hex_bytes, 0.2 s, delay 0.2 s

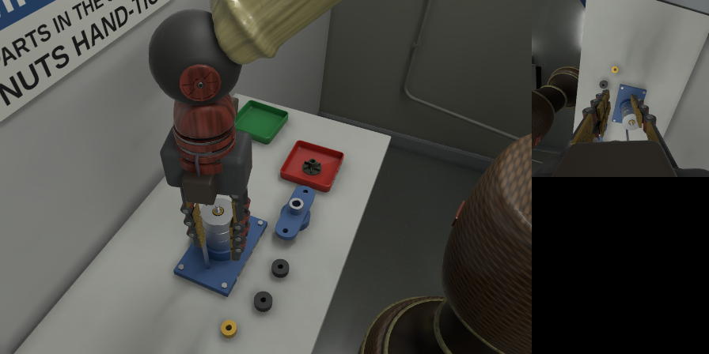R -65 475 329, -1 100 0, -99 -1 16, 43. Camera 670, 0 73 68, 100 0 0

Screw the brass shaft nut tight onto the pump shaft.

8857FAA2D8097FA5C0B90
